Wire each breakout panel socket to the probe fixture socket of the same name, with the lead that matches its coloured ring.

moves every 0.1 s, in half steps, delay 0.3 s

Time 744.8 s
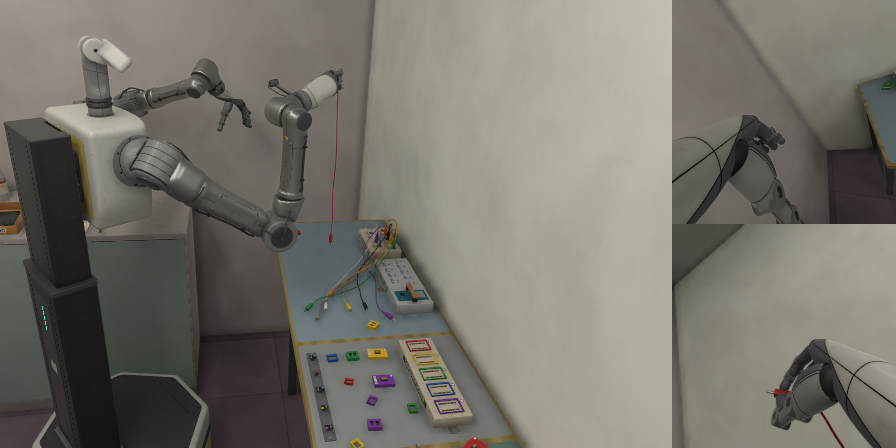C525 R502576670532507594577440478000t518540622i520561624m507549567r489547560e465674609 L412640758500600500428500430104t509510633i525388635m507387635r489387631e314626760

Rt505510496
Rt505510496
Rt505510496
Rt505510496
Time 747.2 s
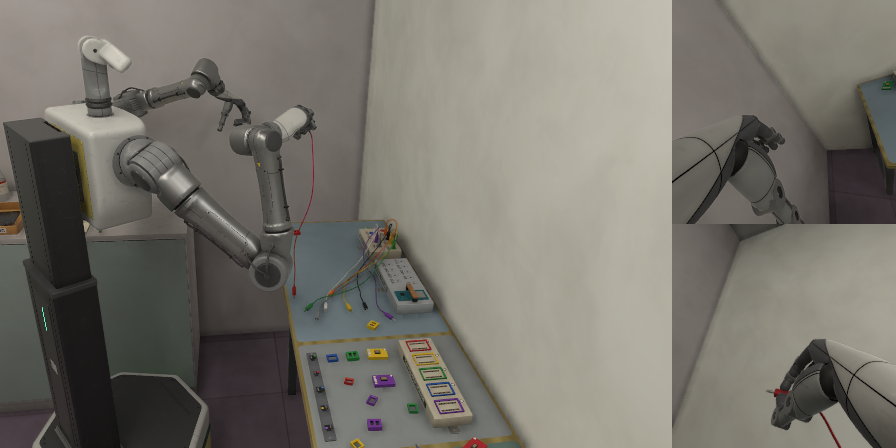C525 R485606633539552576563425519000t518540622i519561623m507549567r489547560e466679563 L412640757500600500428500430104t509510633i525388635m507387635r489387631e314626760

R528588539459500487500t507521490i504482489e507456435
R537582547459500487500t507523489i505480488e526444462
R546576555459500487500t507523489r500500501e544426478
R551566561459500487500t507523489e557416504
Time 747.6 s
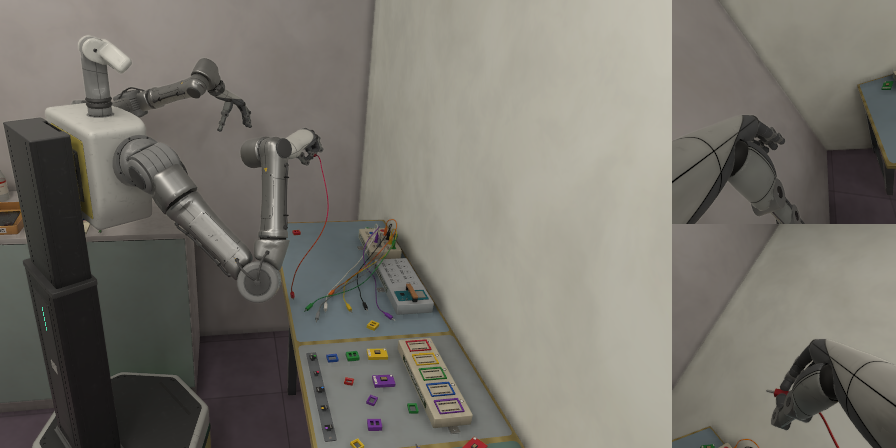C525 R491628640545569557556429542000t518540622i519561623m507549567r489547559e461679546 L412640757500600500428500430104t509510633i525388635m507387635r489387631e314626760

R555558563459500487500t507523489e564404523
R561548567459500487500t507523489e568398543
R566542570459500487500t507523489e564402561
R570540572462500487500t507523489e555412576
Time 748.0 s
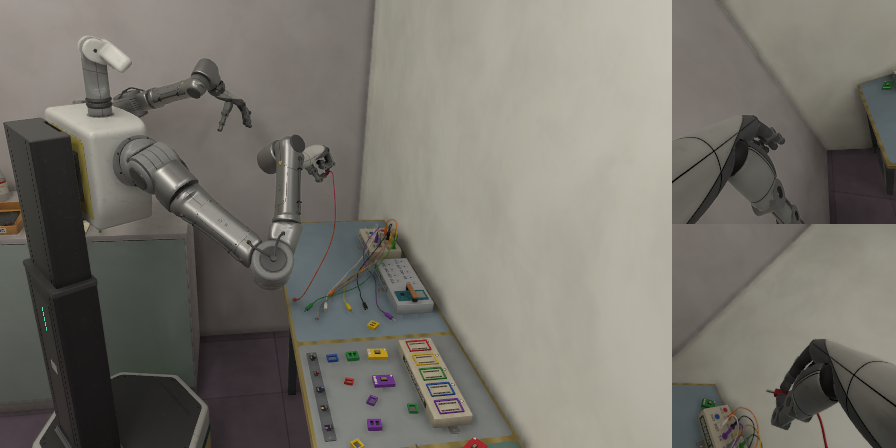C525 R502645652552579533550440563000t518541622i519561624m507549567r489547560e469665541 L412640758500600500428500430104t509510633i525388635m507387635r489387631e314626760

R571540574462500487500t507523489e547422588
R571538574462500487500t507523489e537436595
R571538574464500487500t507523489e529438604
R572540575467500488500t507523489e522436608
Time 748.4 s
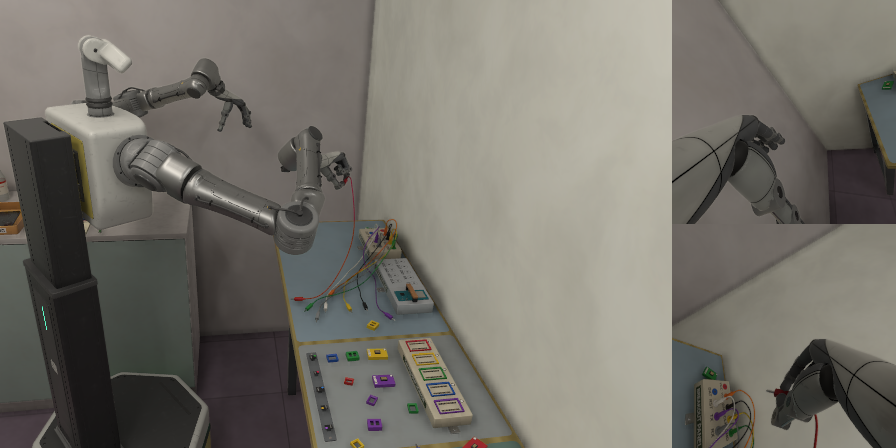C525 R517657666560580508545458579000t518541622i519561624m507549567r489547560e482644553 L412640757500600500428500430104t509510633i525388635m507387635r489387631e314626760

R572542575468498489500t507523489e512438615
R572544575471498490500t507523489e503438623
R572546575473500488500t507523489e492446631
R573552572475500491500t507523489e478462640
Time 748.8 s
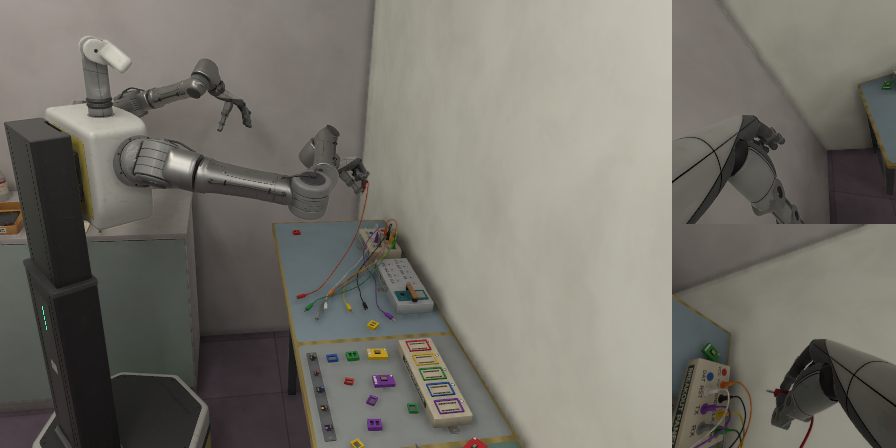C525 R536668683567573484542480589000t518541622i519561624m507549567r489547560e489627581 L412640758500600500428500430104t509510633i525388635m507387635r489387631e314626760

R569558571479500493500t507522489e462480645
R552562553487500493500t507522489e457502629
R532564534492498493500t507523489e457518600
R518550516t506523489e467520567
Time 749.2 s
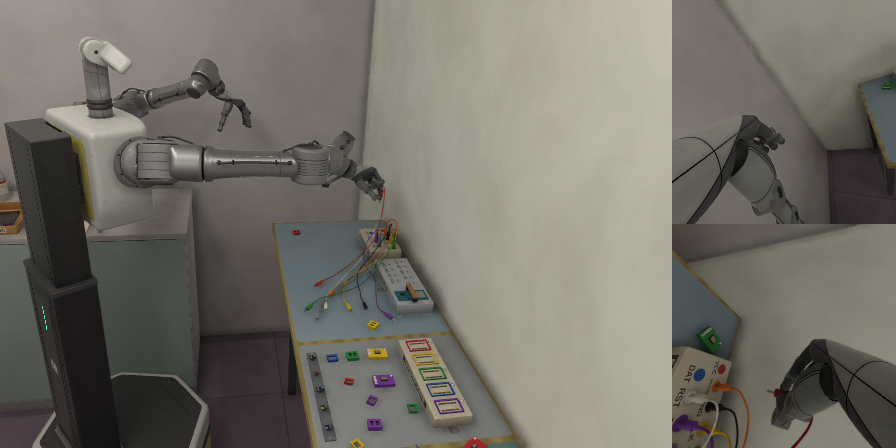C525 R550680697570565471542495591000t518541622i519561624m507549567r489547560e487620603 L412640758500600500428500430104t509510633i525388635m507387635r489387631e314627760

R508530507t506523489e476514544
R498522501t506523489e484516525
R497514500t506518492i504483491r500500499e488512520
Rt505513494i502489494
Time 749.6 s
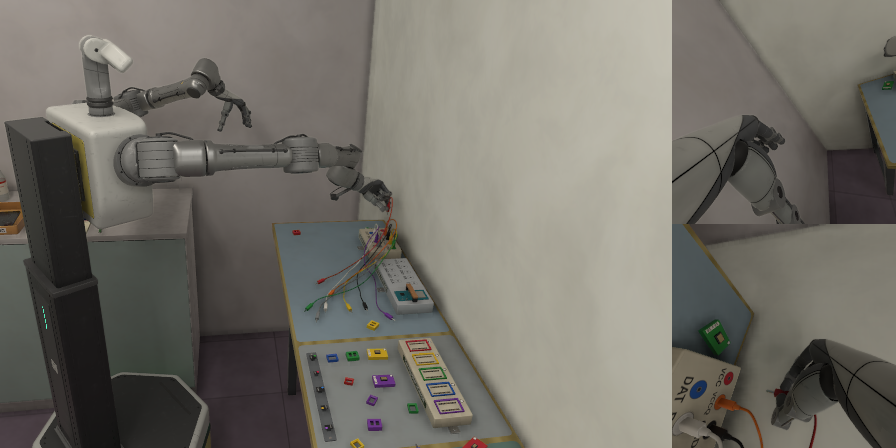C525 R557693703572561468541499591000t518541622i519561624m507549567r489547560e479621624 L412640758500600500428500430104t509510633i525388635m507387635r489387631e314626760

Rt505510496i501491496
Rt505510496
Rt505510496
Rt505510496i502491495
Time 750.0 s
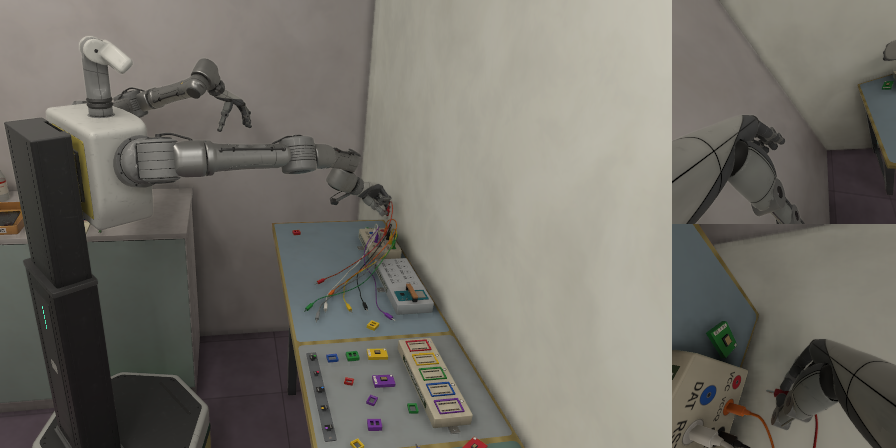C525 R557696704573561468541499591000t518540622i519561624m507549567r489547560e478622627 L412640758500600500428500430104t509510633i525388635m507387635r489387631e314626760

R498498497t505510496
Rt505510496
Rt505510496
Rt505510496r500500501
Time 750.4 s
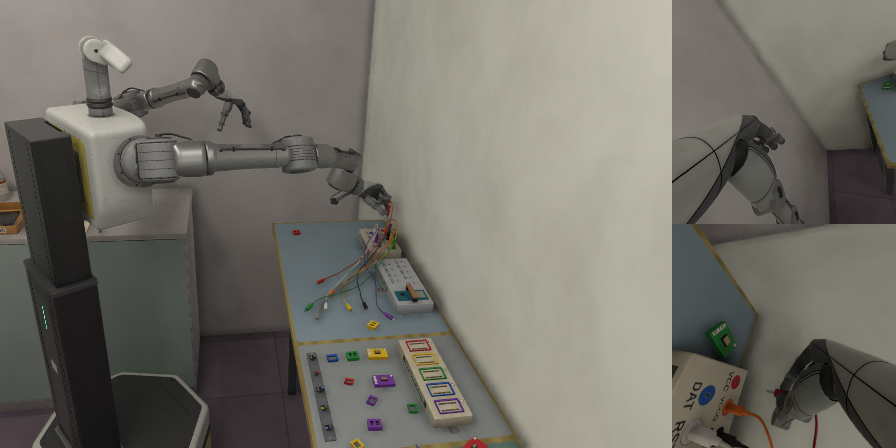C525 R557696704573561468541499591000t518540622i519561624m507549567r489547560e478622627 L412640758500600500428500430104t509510633i525388635m507387635r489387631e314626760

Rt505510496
Rt505510496
Rt505510496
R494506499t505510496
R487522500t505510496e486516521
R483534498t505510496e483516526
R486534498t505510496e483524524
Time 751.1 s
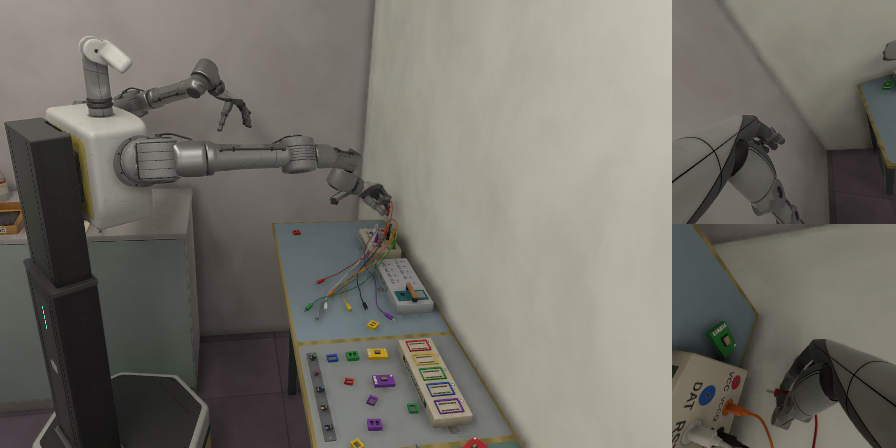C525 R557696704573561468541499591000t518541622i519561624m507549567r489547560e478622627 L412640758500600500428500430104t509510633i525388635m507387635r489387631e314626760

R493530498t505510496e485532517
R498524497502500499500t505510496
R499514496t505510496
R496504495t505510496
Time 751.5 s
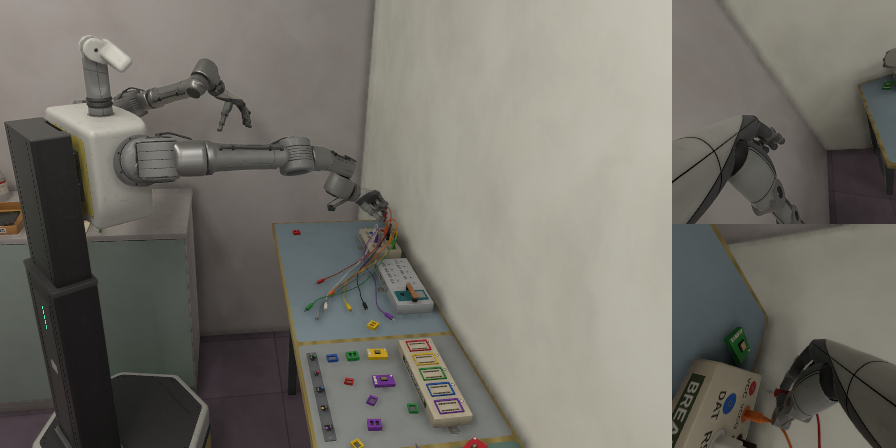C525 R555704704573561468541499591000t518541622i519561624m507549567r489547560e476624630 L412640758500600500428500430104t509510633i525388635m507387635r489387631e314626760

Rt505510496
Rt505510496
Rt505510496
R498500497t505510496
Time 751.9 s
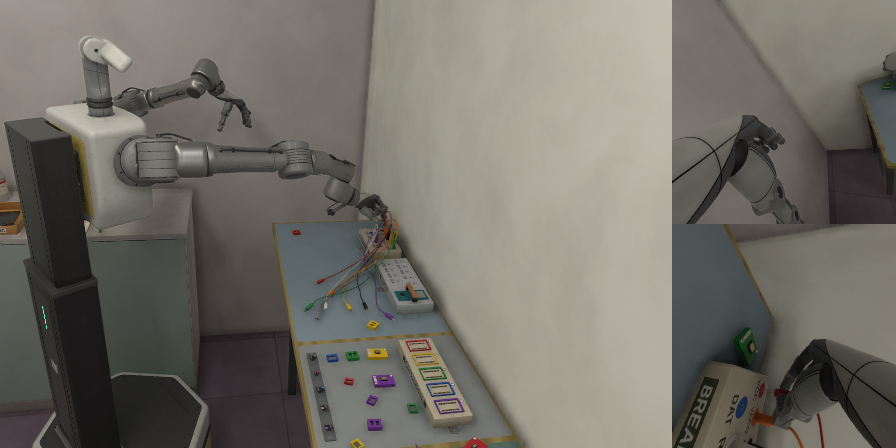C525 R555707704573561469541498591000t518541622i519561624m507549567r489547560e475627631 L412640758500600500428500430104t509510633i525388635m507387635r489387631e314626760

R498504497t505510496
R496508495t505510496
R496508495t505510496
R498506497t505510496
R498506497t505510496
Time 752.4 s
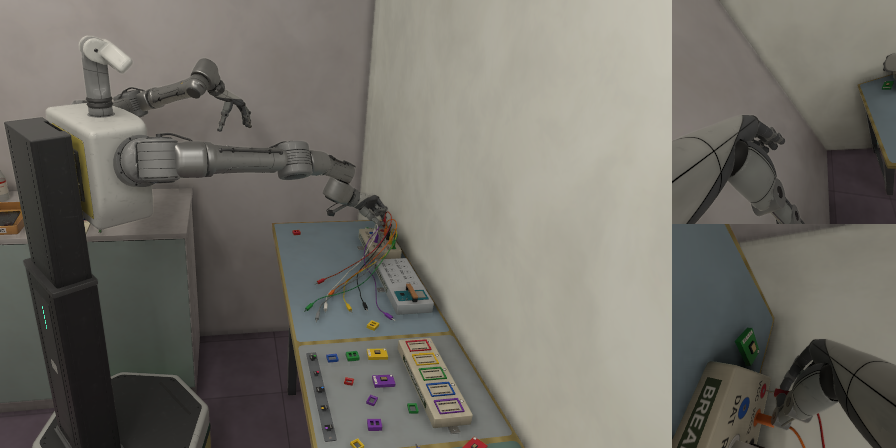C525 R555708704573561469541498591000t518541622i519561624m507549567r489547560e474628631 L412640758500600500428500430104t509510633i525388635m507387635r489387631e314626760

R498504497t505510496
R498502497t505510496
Rt505510497
Rt505512495i502488494
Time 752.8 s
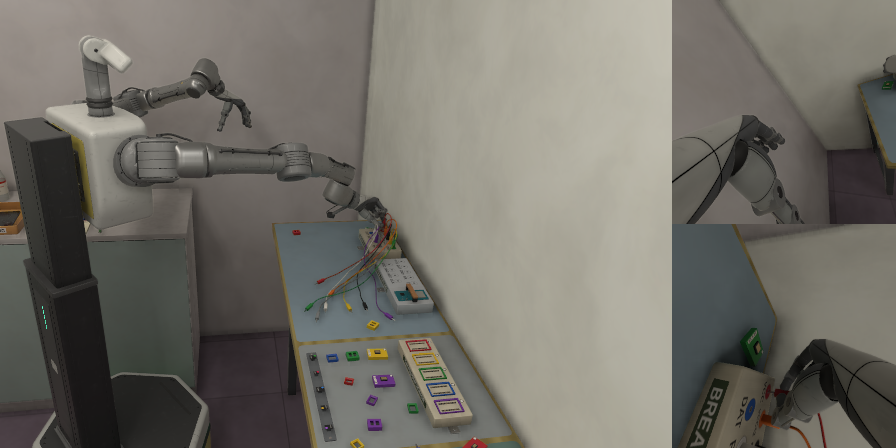C525 R555710704573561469541498591000t518541622i519561624m507549567r489547560e474629632 L412640758500600500428500430104t509510633i525388635m507387635r489387631e314626760

Rt505514494i502486493
R499502496t505518492i503483490
R501508494502500499500t505520491i504481489
R501512494504500499500t506522489i505479487
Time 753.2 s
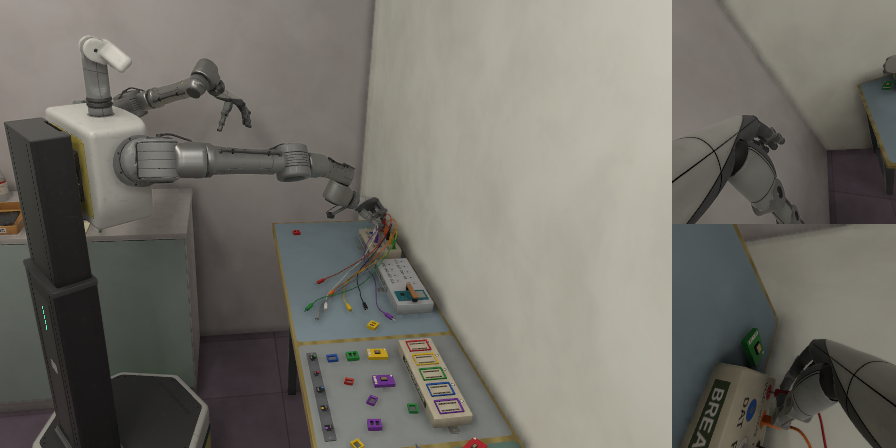C525 R555710704573561469541498591000t518541622i519561623m507549567r489547560e474630632 L412640758500600500428500430104t509510633i525388635m507387635r489387631e314626760

R501514494506500498500t506522489
R502518493t506522490
R501524494503500500500t506522490e484522518
R502522496
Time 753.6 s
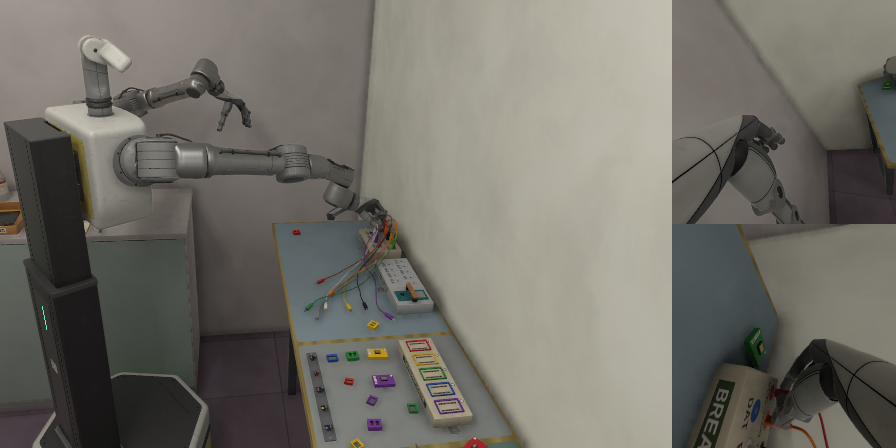C525 R555711704573561470541496591000t518541621i519561623m507549567r489547560e473631632 L412640758500600500428500430104t509510633i525388635m507387635r489387631e314626760

R503516498500500500500
R503514495
Rt505522490i504480489
hold
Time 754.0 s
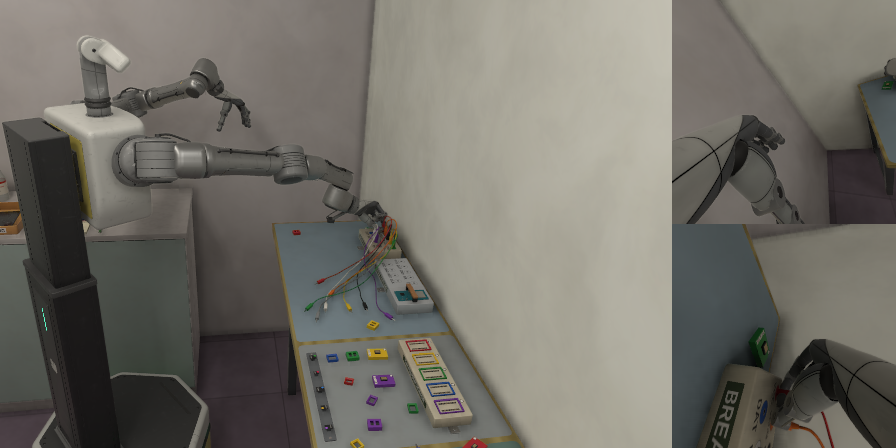C525 R555713704574561471541494591000t518540621i519560622m507549567r489547560e472632634 L411640758500600500428500430104t509510633i525388635m507387635r489387631e314626760

hold
R502514496
hold
Rt502522491i504480488
Rt502522491
R498506497497500502500t502522491
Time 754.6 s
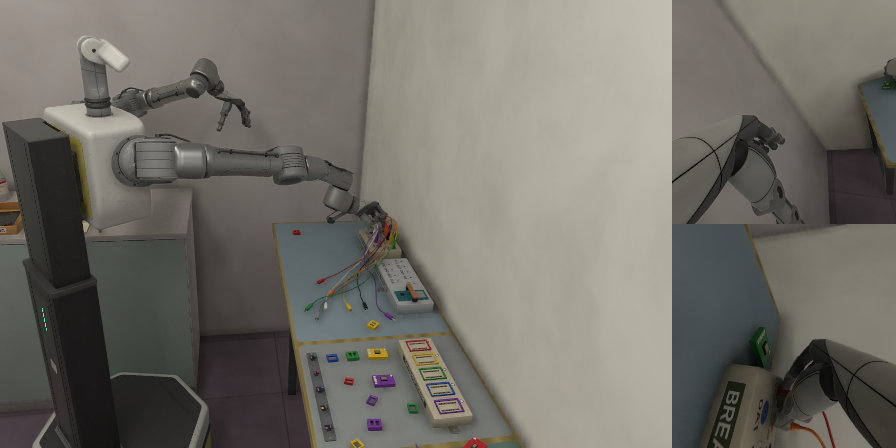C525 R555713704574561471541494591000t518540621i519560622m507549567r489547560e472633634 L411640758500600500428500430104t509510633i525388635m507387635r489387631e314626760

R494498499492500503500t502522491
R494494499t502522491
R494492499t502522490
Rt502523490
Rt502523490
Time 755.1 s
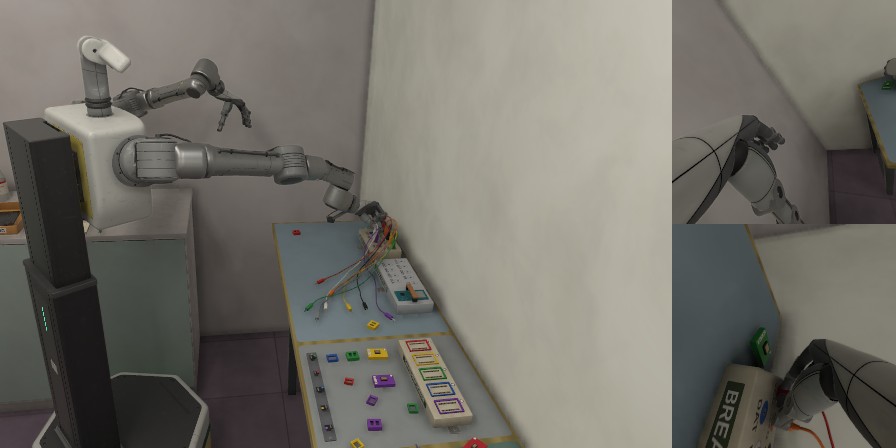C525 R555713704573561469541497591000t518540621i519560622m507549567r489547560e472632634 L412640758500600500428500430104t509510633i525388635m507387635r489387631e314626760

Rt502523490i504479487
Rt502522490
Rt502517493i503484491
R496498498t501506498i501494497
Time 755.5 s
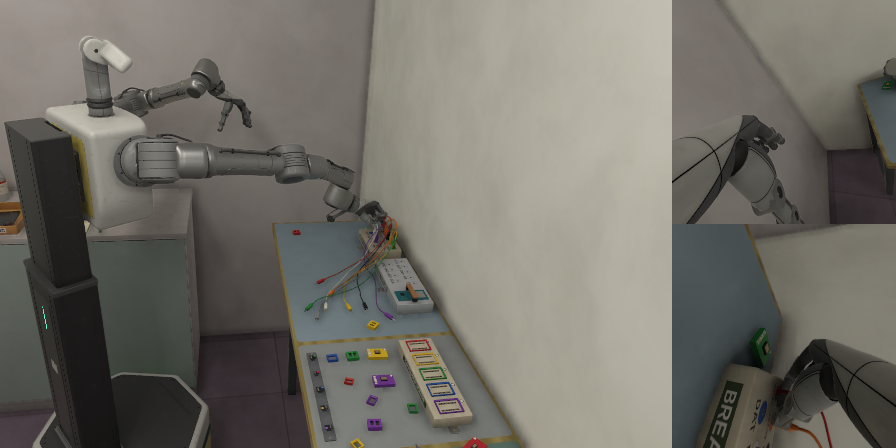C525 R555713704573561469541497591000t518540622i519560623m507549567r489547560e472632634 L412640758500600500428500430104t509510633i525388635m507387635r489387631e314626760

R496500498t500499500i499500500
R498500497498500501500i500501500
R495494497
R480470503t500500499i500501500
R463440511t500498499i500503499
R448416518505502506500m500500501
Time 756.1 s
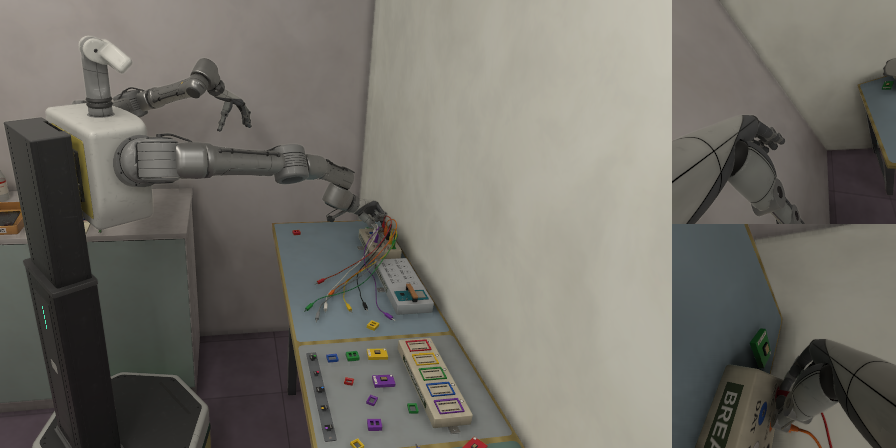C525 R555713704573561469541498591001t518538622i519561623m507549567r489547560e472632634 L412640758500600500428500430104t509510633i525388635m507387635r489387631e314626760

R439406520508504514500t500498500i500503500m500499506r500498505
R433410525513506520500t500499501r500499505
R428422532517506528500t499497501i499504501m500500506r500499506
R419446539519506531500m499500506r500499505
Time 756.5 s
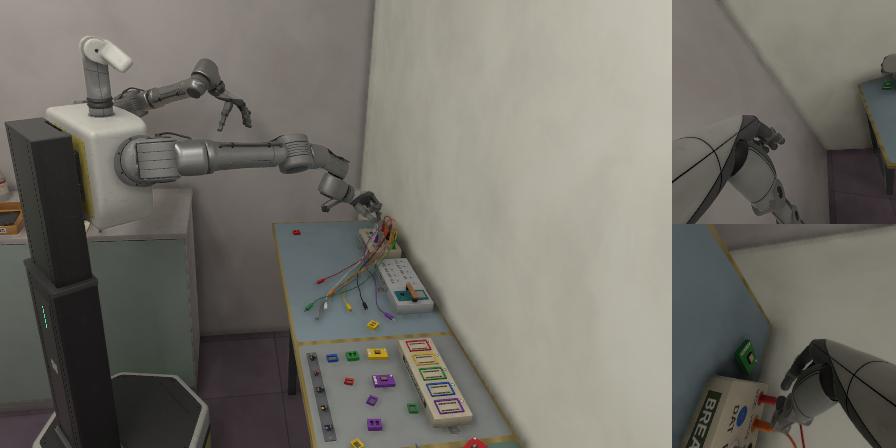C525 R548703707572563470541497591004t517537621i519564623m507549567r489547560e475621632 L412640758500600500428500430104t509510633i525388635m507387635r489387631e314626760

R410466544520506532500m499500506r501498504
R407480543523508535500t500499500m500499504r501498503
R410486544524508537500m500500502r500499502
R411490542524508537500m500500501
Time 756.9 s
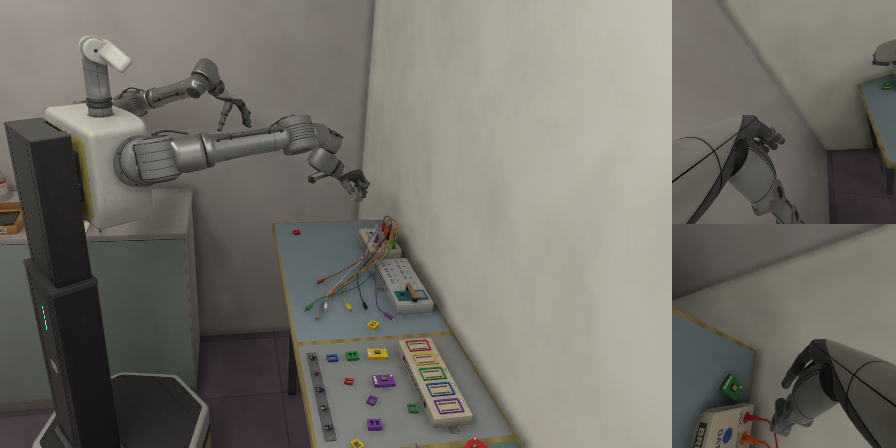C525 R532688715558578476545494589008t517534622i518568623m507548576r489545568e477607628 L412640758500600500428500430104t509510633i525388635m507387635r489387631e314626760

R411492542525508539500m500500501
R413494541525506539500
R414494540525506539500
R413494538527508540500
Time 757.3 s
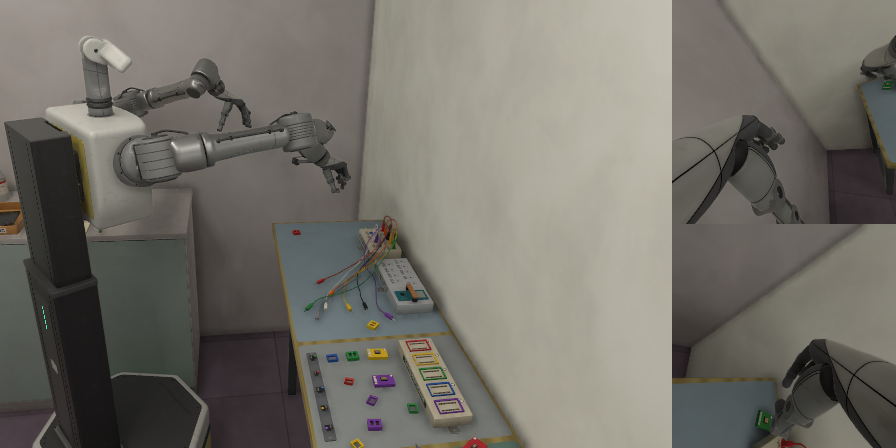C525 R511685725535593488552492585009t517533622i518569624m507547579r489543571e477606628 L412640758500600500428500430104t509510633i525388635m507387635r489387631e314626760

R413494538525508539500
R414496540525506539500
R413498541524506537500
R410498541523506535500
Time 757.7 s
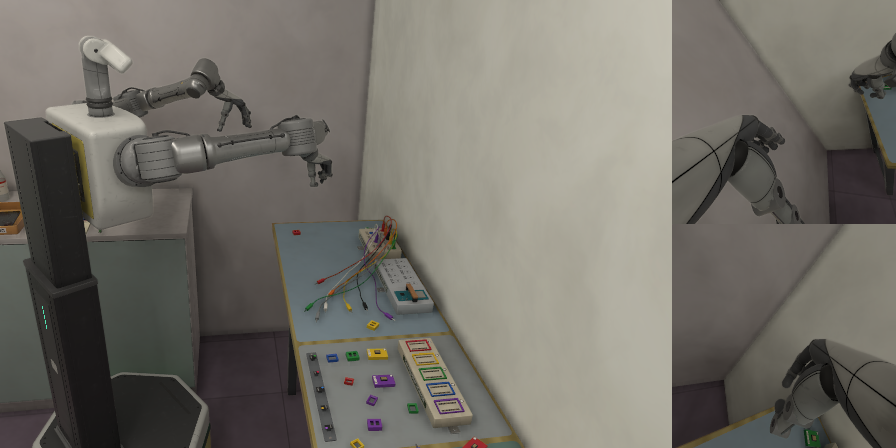C525 R491684736506600505559492580009t517533622i518569624m507547580r489543571e477610628 L412640758500600500428500430104t509510633i525388635m507387635r489387631e314626760

R407496543525506534500
R404496543523506533500
R405498542521506529500
R411498540516506523500
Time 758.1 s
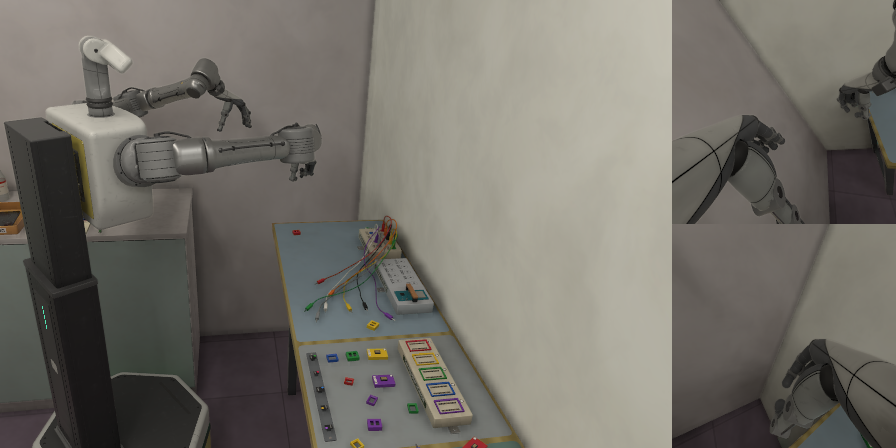C525 R468684748477594525565496576009t517533622i518569624m507547580r489543571e475618631 L412640758500600500428500430104t509510633i525388635m507387635r489387631e314626760

R423498535512504518500
R434496529508502514500
R448496521507502509500
R470496511
